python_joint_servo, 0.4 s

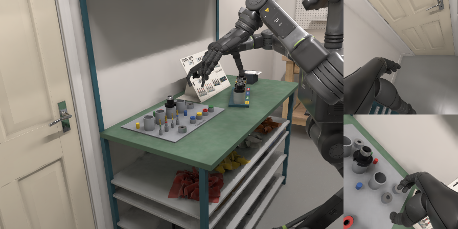R joints 114 71 -120 89 -109 52 -136, 533 -485 162, 1 -3 -100, 96 -30 2, 55, tips 15 12 124, 24 82 125, 6 82 125, -10 40 66, -22 39 60. L joints 124 60 -79 111 86 -105 61, 407 292 422, 0 0 -100, -97 -25 0, 96, tips 15 12 123, 21 -106 124, 4 -106 125, -13 -107 122, -28 -104 102. Torso joints 336. Base. Camera 437 1245 668, 13 -92 -37, -99 -12 -5
right.servo_j([1.981, 1.236, -2.090, 1.559, -1.903, 0.913, -2.379])
right.gripper.move(0.055)
right.move_thumb(0.015, 0.012, 0.124)
right.move_index(0.024, 0.082, 0.125)
right.move_middle(0.006, 0.082, 0.125)
right.move_ring(-0.010, 0.040, 0.066)
right.move_little(-0.022, 0.039, 0.060)
left.servo_j([2.167, 1.054, -1.376, 1.933, 1.501, -1.836, 1.058])
left.gripper.move(0.096)
left.move_thumb(0.015, 0.012, 0.123)
left.move_index(0.021, -0.106, 0.124)
left.move_middle(0.004, -0.106, 0.125)
left.move_ring(-0.013, -0.107, 0.122)
left.move_little(-0.028, -0.104, 0.102)
torso.move(0.336)
base.move(0.000, 0.000, 0.000)

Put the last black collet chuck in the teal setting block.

right.servo_j([1.916, 1.070, -2.052, 1.411, -1.797, 0.868, -2.460])
right.move_index(0.025, 0.081, 0.125)
right.move_little(-0.021, 0.039, 0.060)
